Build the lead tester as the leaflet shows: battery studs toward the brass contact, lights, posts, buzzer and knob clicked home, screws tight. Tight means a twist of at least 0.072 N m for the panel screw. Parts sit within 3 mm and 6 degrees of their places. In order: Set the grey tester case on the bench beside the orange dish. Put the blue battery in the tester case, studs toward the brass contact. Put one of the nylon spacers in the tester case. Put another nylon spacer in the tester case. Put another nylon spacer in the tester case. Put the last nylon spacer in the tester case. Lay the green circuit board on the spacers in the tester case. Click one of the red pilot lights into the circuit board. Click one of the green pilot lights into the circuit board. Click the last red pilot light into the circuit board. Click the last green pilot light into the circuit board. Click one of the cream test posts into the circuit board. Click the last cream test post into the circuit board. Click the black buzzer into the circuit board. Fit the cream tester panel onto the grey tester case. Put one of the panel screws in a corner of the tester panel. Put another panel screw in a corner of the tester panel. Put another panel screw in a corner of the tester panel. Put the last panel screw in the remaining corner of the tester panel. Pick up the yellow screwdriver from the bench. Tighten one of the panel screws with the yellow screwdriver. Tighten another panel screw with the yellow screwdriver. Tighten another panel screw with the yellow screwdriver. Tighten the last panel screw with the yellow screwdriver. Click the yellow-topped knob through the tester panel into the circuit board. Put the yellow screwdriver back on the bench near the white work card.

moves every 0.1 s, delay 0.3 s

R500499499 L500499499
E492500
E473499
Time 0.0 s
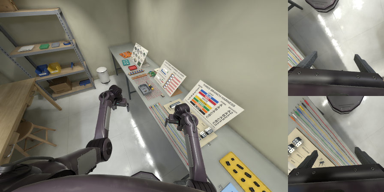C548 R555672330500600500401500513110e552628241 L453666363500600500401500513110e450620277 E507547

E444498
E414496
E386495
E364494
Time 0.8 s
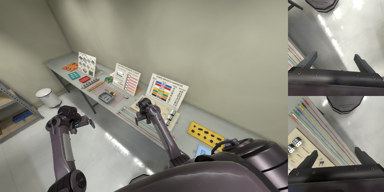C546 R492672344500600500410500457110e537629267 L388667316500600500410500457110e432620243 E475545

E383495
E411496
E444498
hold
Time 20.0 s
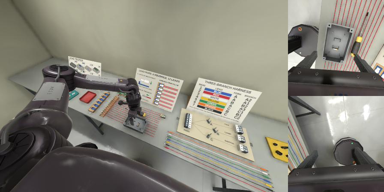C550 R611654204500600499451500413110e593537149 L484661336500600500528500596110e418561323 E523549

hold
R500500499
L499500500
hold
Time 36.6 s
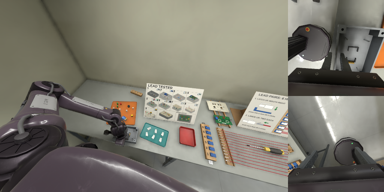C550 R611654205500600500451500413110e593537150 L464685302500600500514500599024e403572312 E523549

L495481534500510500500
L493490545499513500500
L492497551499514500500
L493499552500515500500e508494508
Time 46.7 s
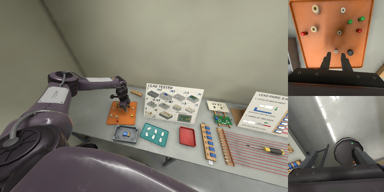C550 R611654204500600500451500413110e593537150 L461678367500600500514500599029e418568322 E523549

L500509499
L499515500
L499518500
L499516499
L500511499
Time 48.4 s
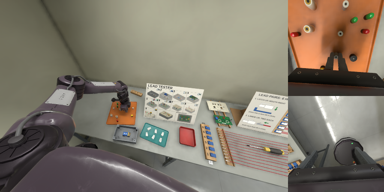C550 R611654204500600500451500413110e593537150 L461688367500600500514500599011e422573323 E523549

L499488499
L500478499
L499470497
L498465489
L496466478
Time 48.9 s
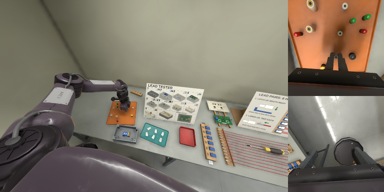C550 R611654204500600500451500413110e592537150 L460684367500600500514500599011e421571323 E523549

L494478464
L492493452
L492500447499500499500
L493500447e477495482
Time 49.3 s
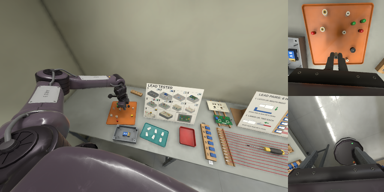C550 R611654204500600500451500413110e592537150 L460670360500600501514499599011e412564320 E523549

L493500449
L493502453
L495509464
L497516477
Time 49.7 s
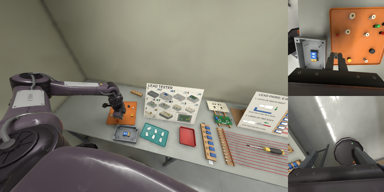C550 R611654205500600500451500413110e593537150 L457669338500600500514500599011e400562312 E523549

L498516489
L498512497
L499506499
hold
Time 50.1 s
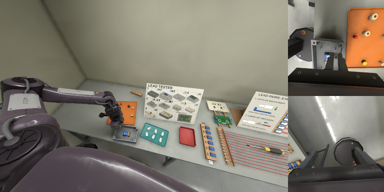C550 R611654205500600500451500413110e593537151 L455674324500600500514500599011e395563307 E523549

hold
hold
L499500500
L499502500
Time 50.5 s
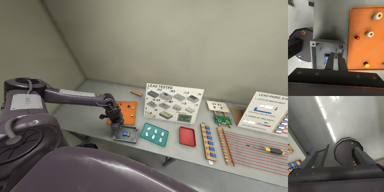C550 R611654205500600500451500413110e593537150 L455677324500600500514500599011e396564307 E523549

L499504500500501501500
L499505500
L499506500
L500505499
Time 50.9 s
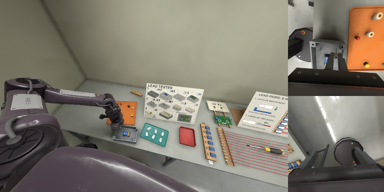C550 R611654205500600500451500413110e593537150 L455677324500600500514500599011e396564307 E523549

L500505499
L499505499
L499505499
L499505500
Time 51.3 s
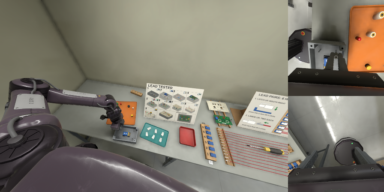C550 R611654205500600500451500413110e593537150 L454680324499600500515500599011e397565308 E523549

L500505500
L500505499
L499505499501500500500
L499505500
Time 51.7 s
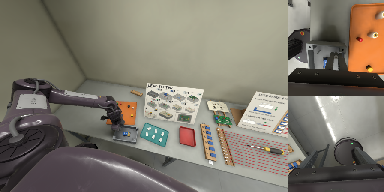C550 R611654205500600500451500413110e593537150 L454682324500600500515500599011e398566309 E523549

L499505499
L499505499
L500505499
L500505500
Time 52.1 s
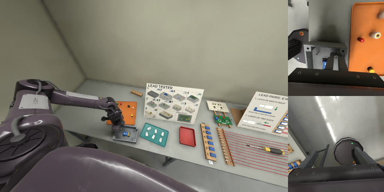C550 R611654205500600500451500413110e593537150 L454685324499600500515500599011e399568310 E523549

L499504500
hold
hold
L499499499500500500515
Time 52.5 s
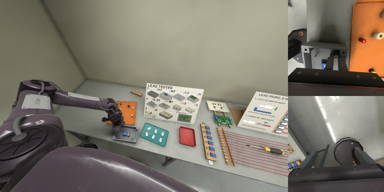C550 R611654205500600500451500413110e593537150 L454687324499600500514500599011e400569310 E523549

L499499499500500500508
hold
hold
hold
L500500500
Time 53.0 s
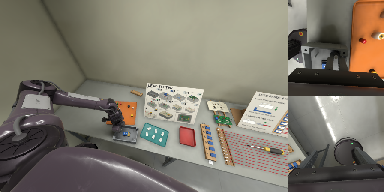C550 R611654205500600500451500413110e593537150 L454687324499600500514500599020e400569310 E523549

hold
hold
hold
hold
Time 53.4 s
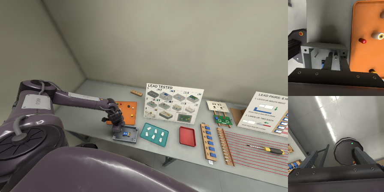C550 R611654205500600500451500413110e593537150 L454687324499600500514500599019e400569310 E523549

L500495499
L500490499
L499481499
L500473502500500499510e493486496
L504470511e498487500
L508473522
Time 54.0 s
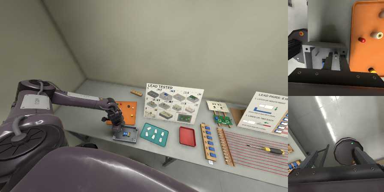C550 R611654205500600500451500413110e593537150 L455685324499600500515500599019e399568310 E523549

L513484533
L518495543
L519500546
L518500546
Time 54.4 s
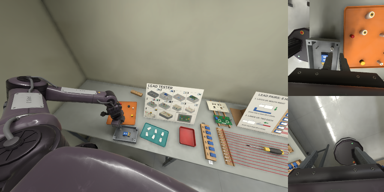C550 R611654205500600500451500413110e593537151 L457673332500600500515499599019e399563311 E523549

L518499545e533501521
L518498545
L517499543
L516501540
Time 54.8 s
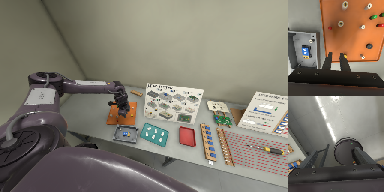C550 R611654205500600500451500413110e593537150 L464673349500600500515500599029e409565318 E523549

L512507530
L507513520
L502514509
L500510502
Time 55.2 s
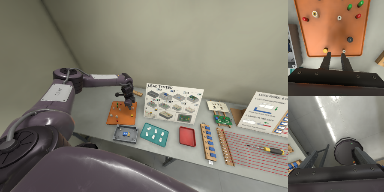C550 R611654205500600500451500413110e593537150 L472672369500600500515500599029e425566325 E523549

L499505500
L499501499
hold
hold
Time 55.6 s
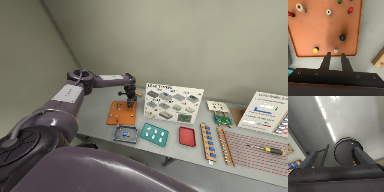C550 R611654204500600500451500413110e592537150 L475678374500600500515500599029e432570327 E523549

L499504500
L498509499
L498515499500499501500
L499518500
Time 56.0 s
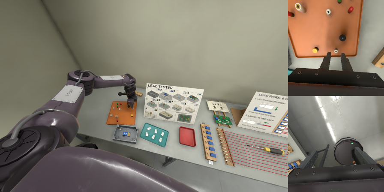C550 R611654204500600500451500413110e592537150 L475678374500600500515500599029e432570327 E523549

L500516499
L499511499
L499505499
L499501499
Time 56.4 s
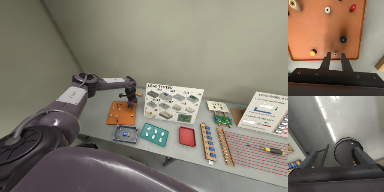C550 R611654204500600500451500413110e593537150 L474685374499600500514500599029e435574327 E523549

hold
L499499499500500499477
hold
hold
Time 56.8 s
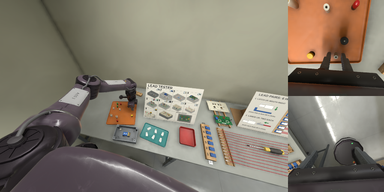C550 R611654204500600500451500413110e592537150 L474688374499600500514500599029e437576326 E523549

hold
hold
hold
hold
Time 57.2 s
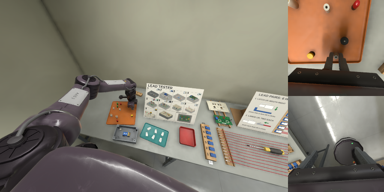C550 R611654204500600500451500413110e592537150 L474688374500600500514500599012e436576326 E523549

hold
L499495500
L499488500
L499478499
L499471497
L500465490e484479501
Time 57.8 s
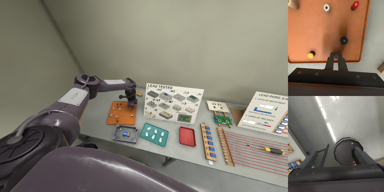C550 R611654204500600500451500413110e592537150 L474686374500600500514500599011e436575326 E523549

L502465479
L503478464
L504493452
L504500447
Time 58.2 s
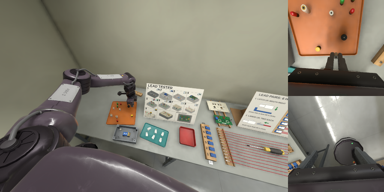C550 R611654204500600500451500413110e592537150 L475673371500600501514499599011e429568326 E523549

L504501447
L505500448e490500495
L505500448
L505500450
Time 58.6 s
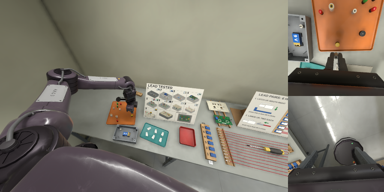C550 R611654205500600500451500413110e593537150 L477669348500600501514499599011e417566322 E523549

L504502454
L503509466
L501516478
L501516490
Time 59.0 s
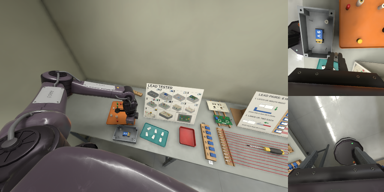C550 R611654205500600500451500413110e593537150 L479670329500600500514500599011e414566321 E523549

L499512497
L499506499
hold
hold
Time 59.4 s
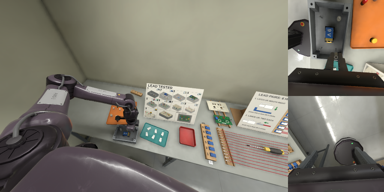C550 R611654205500600500451500413110e593537150 L480676321500600500514500599011e415570321 E523549

L499500500
L499502500
L498504500
L498505500
L499505499
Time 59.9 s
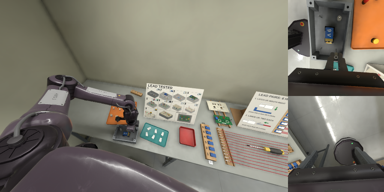C550 R611654205500600500451500413110e593537150 L480677321500600500514500599011e415571321 E523549

L500505499
L499505499
L499505500
L499505500
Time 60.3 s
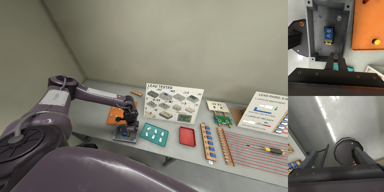C550 R611654205500600500451500413110e593537150 L480679320500600500514500599011e416572320 E523549

L499505499
L499505500
L499505500
L499505499e505500502
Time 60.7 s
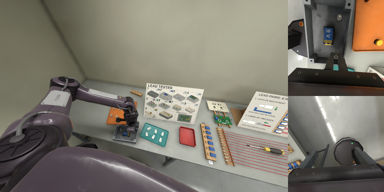C550 R611654205500600500451500413110e593537150 L480682320500600500514500599011e416573321 E523549

L499505499
L499505500
L499506499
L499506499
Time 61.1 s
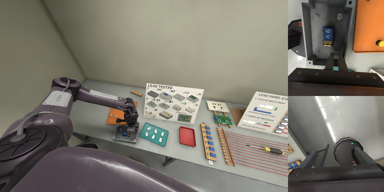C550 R611654205500600500451500413110e593537150 L480684320500600500514500599011e417574321 E523549

L499505499
hold
L499500500
hold
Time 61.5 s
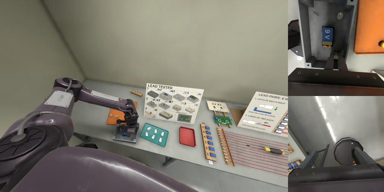C550 R611654205500600500451500413110e593537150 L480687320500600500514500599011e418575321 E523549

L499500500
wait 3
L498500500
hold
hold
L499500500500500500514
L499500500500500500508
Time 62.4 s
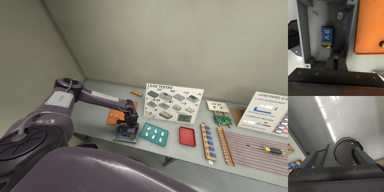C550 R611654205500600500451500413110e593537150 L480687321500600500514500599011e418575321 E523549

hold
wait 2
L499500499
hold
hold
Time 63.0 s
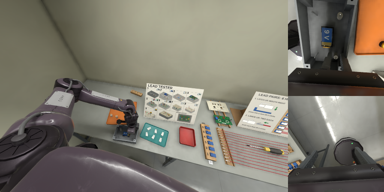C550 R611654205500600500451500413110e593537150 L480687321500600500514500599025e418575321 E523549

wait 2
L499495500
L499489499
L500478499
L498470501500500500510
